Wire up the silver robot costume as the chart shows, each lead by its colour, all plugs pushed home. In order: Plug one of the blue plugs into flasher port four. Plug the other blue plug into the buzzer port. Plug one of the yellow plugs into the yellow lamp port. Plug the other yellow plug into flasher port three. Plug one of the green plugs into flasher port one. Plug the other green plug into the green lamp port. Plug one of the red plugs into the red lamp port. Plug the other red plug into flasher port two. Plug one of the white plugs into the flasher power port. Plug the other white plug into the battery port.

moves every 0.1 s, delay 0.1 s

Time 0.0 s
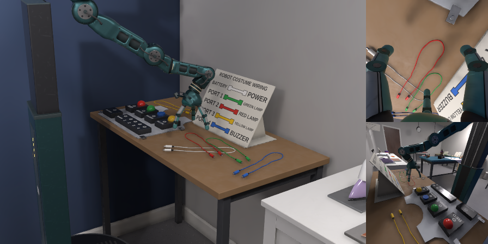C519 R511690787500600500591500541148t500416653i573542653m427542653e467608780

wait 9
R501499500500501500500
R505492500500506500500t500506500i495497500m505497500
R511485500500512499500t500512500i490494500m510494500
R517481498500520497500t500511500i490494500m510494500
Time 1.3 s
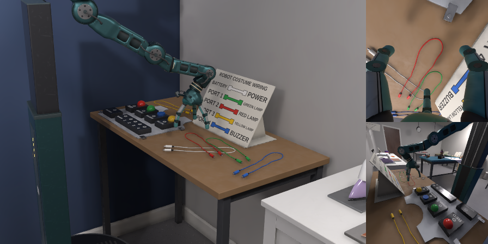C519 R512688787500600500594500535144t500420653i569540653m431540653e468607780

R520482497501527495500t500509500i491495500m509495500
R520486495501530494500t500506500i491495500m509495500
R517492494501529494500t500505500i491495500m509495500
R513497493501529494500t500505500i491495500m509495500
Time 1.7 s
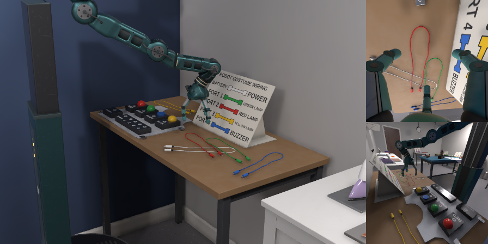C519 R521681785508600499599492492114t500433653i555532653m445532653e472603775

R509500493501530494500t500507500i491495500m509495500
R505501493500530494500t500508500i490494500m510494500
R502501493500529494500t500508500i490494500m510494500
R500502492500530494500t500508500i490494498m510494498
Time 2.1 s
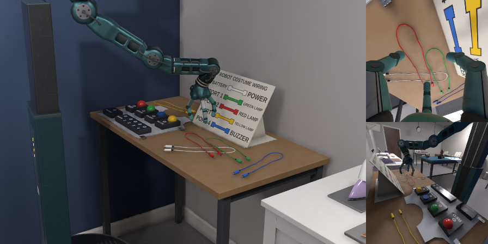C519 R524681783514599494588485456093t500441653i546526653m454526653e467610772

R498503492500530494500t500508499i490494492m510494492
R497503493500530494500t500508500i490494488m510494488
R498503493500529494500t500510499i489494487m511494487
R498502493500529495500t500512493i490494491m510494491
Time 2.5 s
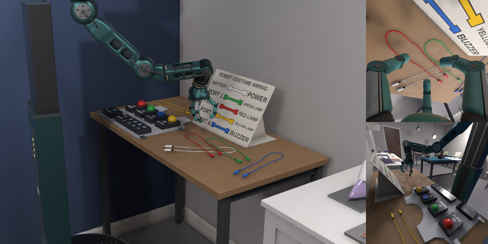C519 R523682779519597486555477420061t500453652i530517641m470517641e456623768

R498502493501530495500t500512488i491495495m509495495
R498502494501530494500t500512486i492495498m508495498
R497502494500530495500t500511491i495497500m505497500
R497501494500530495500t500508496i496498500m504498500
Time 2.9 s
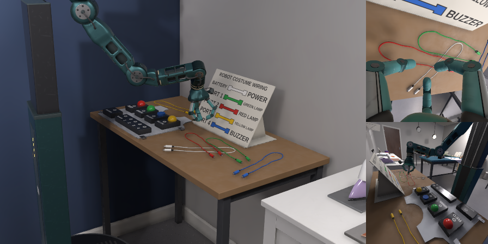C519 R523683776519596479519476405037t500467639i521512636m479512636e451627767

R497500493501530495500t500506499
R496500493501530495500t500505500
R496500493500530495500t500505500
R496501493500529496500t500503499i499499499m501499499
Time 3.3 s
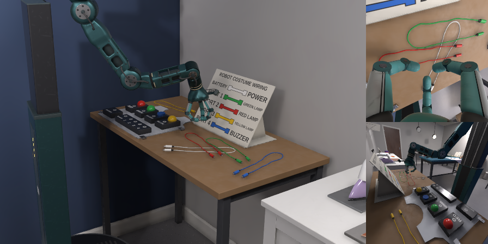C519 R521683773514595473475477406027t500476637i518510636m482510636e444632767

R496501492501529496500t500504497i495497497m505497497
R496501492501530496500t500501499i499499499m501499499
R496501492501530496500t500503499i496498498m504498498
R496501493501528496500t500500502i502501502m498501502
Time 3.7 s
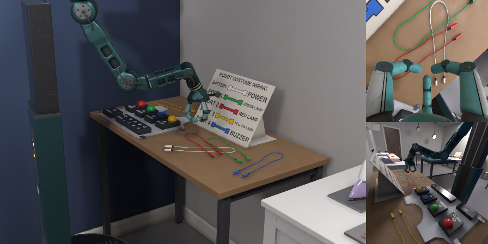C519 R519684770507595469436481425021t500479635i515509635m485509635e440635768

R496501494501524496500
R497501496500516498500t500499501i503502502m497502502
R498501497500509499500
R500500499
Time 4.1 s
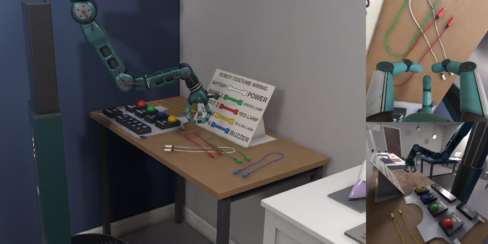C519 R518684768501595469416484448023t500480637i517510636m483510636e437636769

hold
hold
B500500497
B500500486
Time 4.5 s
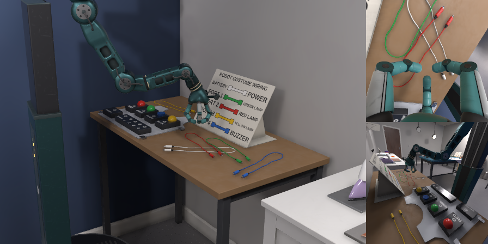C519 R518684767501595469415485449024t500479636i518510637m482510637e437636769

B500500471
R500500498 B500500456
B500500443
R500500498 B500500434
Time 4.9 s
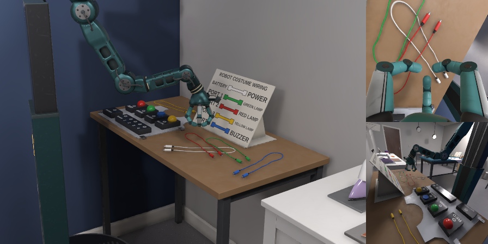C519 R518684754498595469411485457024t500479636i518510637m482510637e438636764

B500500428
B500500425
B500500425
B500500430
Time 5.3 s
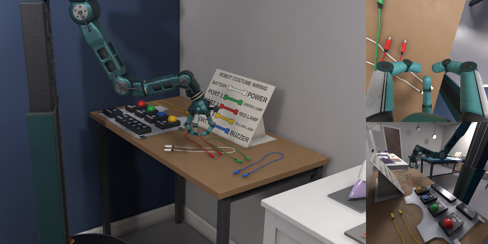C519 R515684725492595470404485477024t500479636i518510637m482510637e439636752

B500500437
B500500448
B500500461
B500500476
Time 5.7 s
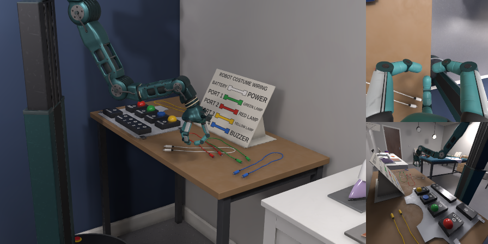C519 R507684700487595472401485495024t500479636i518510637m482510637e436636740

R500500502 B501500490
R501500502 B509500499
B522500502
B537500501
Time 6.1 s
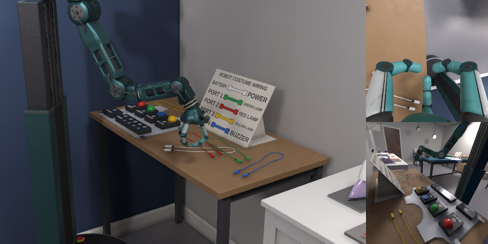C519 R507683699487595472401485497024t500479636i518510637m482510637e437636739

B548500501
B557500501
B561500501
B561500501
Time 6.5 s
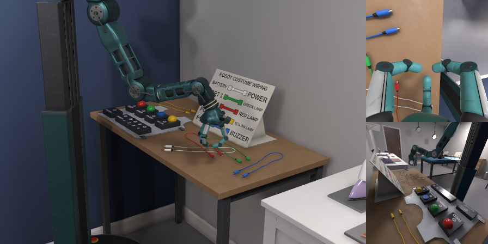C519 R533684696486595472401485497024t500479636i518510637m482510637e463636737

B556500501
B548500501
B537500500
B523500500
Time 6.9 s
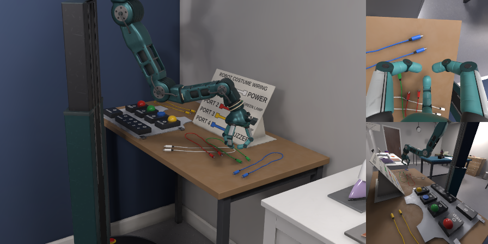C519 R552684695486595472401484496024t500479636i518510637m482510637e480636735

hold
hold
hold
hold
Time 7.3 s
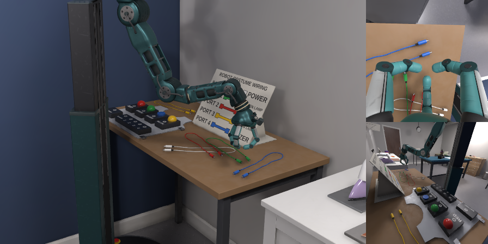C519 R556684695486595472401484496024t500479636i518510637m482510637e486636735

hold
hold
hold
hold
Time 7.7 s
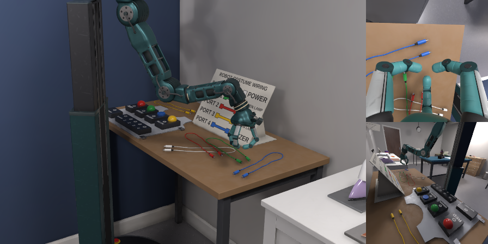C519 R556684695486595472401484496024t500479636i518510637m482510637e485636735

hold
hold
hold
hold
